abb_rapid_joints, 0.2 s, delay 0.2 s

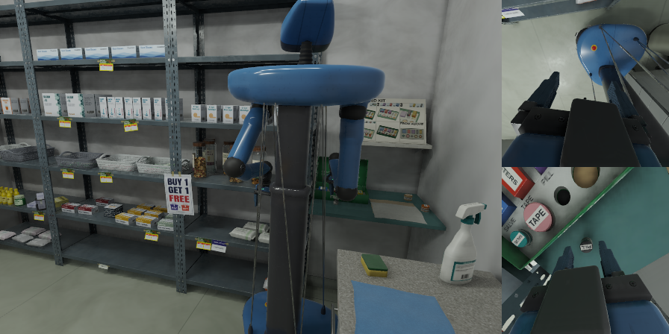R joints -17 -11 124 -8 -104 37, 386 -152 65, 19 -8 -98, -38 -92 0, 50. L joints -6 -52 137 0 -85 -3, 130 210 17, 0 0 -100, -17 -98 0, 94. Torso joints 741. Base. Camera -1279 -303 594, 90 38 -23, 40 -92 2
T_ROB_R: MoveAbsJ [-17.5,-10.7,123.8,-8.2,-103.8,37.3], vmax, fine, tool0;
T_ROB_R: g_MoveTo 49.8;
T_ROB_L: MoveAbsJ [-6.5,-52.1,137.3,0.0,-85.2,-3.5], vmax, fine, tool0;
T_ROB_L: g_MoveTo 94.0;
Set_torso [741.4];
Set_base [0.0,0.0,0.0];

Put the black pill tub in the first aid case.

T_ROB_R: MoveAbsJ [-17.5,-11.1,123.3,-8.3,-103.1,37.7], vmax, fine, tool0;
Set_base [0.0,-0.1,0.0];
